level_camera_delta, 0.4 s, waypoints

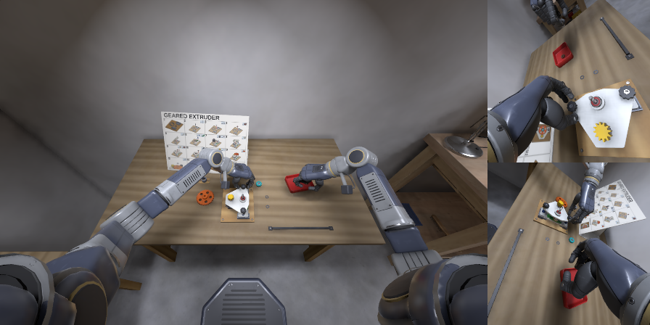R 251 606 369, 0 100 0, -94 0 34, 10, tips 17 29 107, 18 65 108, 6 43 74, -10 40 66, -21 39 60. L -2 659 414, 0 100 0, -96 0 -27, 32, tips 14 -23 125, 24 -70 126, 6 -70 126, -10 -41 60, -22 -41 54. Base. Head 0 50. Camera 733, 0 77 64, 100 0 0

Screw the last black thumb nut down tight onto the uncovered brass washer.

R500500500t500500500i500500500m500500500r500500500l501500500 L500499502500415500499t500500500i500500500m500499500r500500504l501502505 B500500500
